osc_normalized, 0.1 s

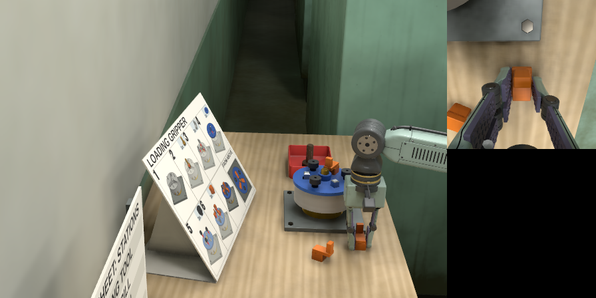R 478 399 882, -1 0 -100, -95 -30 1, 25. Base. Camera 289 1679 1656, 34 -85 -40, -93 -38 0

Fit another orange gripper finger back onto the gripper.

[0.000, -0.003, 0.043, 0.000, 0.000, 0.000, 0.73, 0.000, 0.000, 0.000]
